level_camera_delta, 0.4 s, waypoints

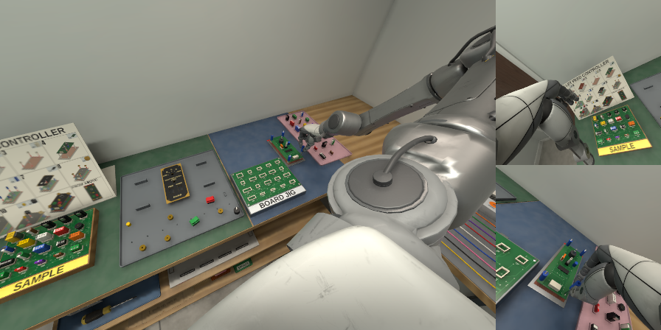R 251 559 601, -2 100 4, -42 -4 90, 0, tips 17 39 135, 17 63 136, 7 48 70, -11 45 62. L -600 219 109, 0 100 0, 63 0 -77, 104, tips 9 10 133, 25 -112 135, 6 -113 135, -11 -113 131. Base. Head -39 48. Camera 636, 0 75 66, 100 0 0

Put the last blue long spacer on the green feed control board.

R501501500500500500499t501507498i501493498m500499500r500500500 L500500500500500500500 B500500500 E501500
